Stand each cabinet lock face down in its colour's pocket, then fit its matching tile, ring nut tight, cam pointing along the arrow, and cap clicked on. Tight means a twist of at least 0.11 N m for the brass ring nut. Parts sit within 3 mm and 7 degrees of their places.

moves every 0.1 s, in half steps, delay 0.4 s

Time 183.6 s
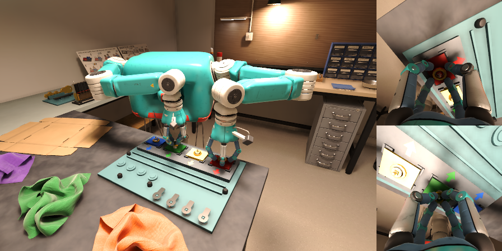C527 R487591398499600501423499564014t500487621i515500622m500515622r485500622e421545425 L527593374501600497492497400033t500524623i523500623m500477623r476500623e591544408

L500498502502400500500t500495500i496500500m500503500r504500500
L500498502500438500500t500494500i495500500m500504500r505500500
L502498502500478500500t500494500i495500500m500504500
Li495500500m500504500r505500500
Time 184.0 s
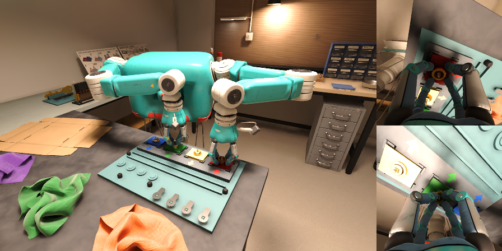C527 R487591398499600501421498562014t500487621i515500622m500515622r485500622e421545425 L527593374501600497566497425033t500524623i523500623m500477623r477500623e591545408

Lt500500499i499500500m500504500r505500500
Lt500497499i497500499m500501500r502500499
Lt500491496i489500495m500509496r510500495
R502498502 Lt500486494i482500491m500515492r516500491
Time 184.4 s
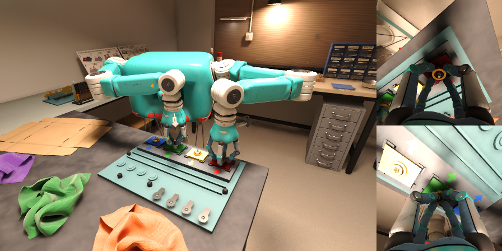C527 R487591398499600501421498562014t500487621i515500622m500515622r485500622e421545425 L527593374501600497593498464026t500519624i520500623m500480623r480500623e591545408

R502500502 Lm500516492
R502502500 L500498502
R502502500
R502502502
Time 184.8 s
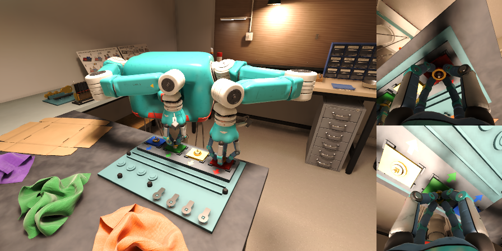C527 R487591398499600501421498562014t500487621i515500622m500515622r485500622e421545425 L527593374501600497593498464024t500518623i519500624m500481623r482500623e591545408

hold
hold
hold
R500498502500500498500
